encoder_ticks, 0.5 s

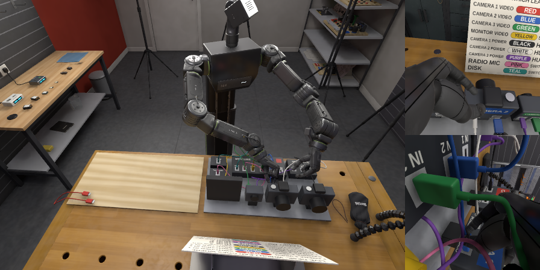R joints 78 18 -111 82 8 -39 30, 642 -2 76, 72 -26 -64, 34 94 0, 0, tips 12 30 104, 13 47 106, 6 36 53, -8 34 49, -18 33 44. L joints 67 19 -52 55 75 -58 39, 697 54 202, -15 -68 -72, -98 2 19, 8, tips 12 -25 104, 13 -54 105, 6 -36 62, -8 -34 55, -18 -33 50. Torso joints 845. Base. Camera 1144 -426 925, -72 16 -68, 25 97 -4
2931,2257,789,2982,2142,1609,2394,0,12,30,104,13,47,106,6,36,53,-8,34,49,-18,33,44,2814,2262,1455,2673,2902,1391,2488,8,12,-25,104,13,-54,105,6,-36,62,-8,-34,55,-18,-33,50,845,0,0,2048

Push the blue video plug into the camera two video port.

2944,2247,772,2947,2153,1640,2404,0,14,43,100,16,33,100,6,37,53,-8,35,48,-18,34,43,2817,2256,1455,2663,2903,1391,2483,8,12,-25,104,13,-54,105,6,-36,62,-8,-34,55,-17,-33,49,845,0,0,2048
